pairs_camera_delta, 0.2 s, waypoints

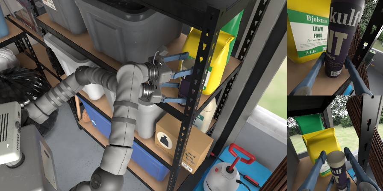R 174 -123 847, 87 -23 43, 46 68 -57, 65. L 181 -11 983, 97 6 22, 10 76 -65, 62. Camera 2138, 0 -65 -76

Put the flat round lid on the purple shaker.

R: position x=+3 y=+3 z=+6 rotation rx=-0.1 ry=+0.1 rz=-0.2 grip=+12 | L: position x=+0 y=+0 z=+0 rotation rx=+0.0 ry=+0.1 rz=+0.0 grip=-8
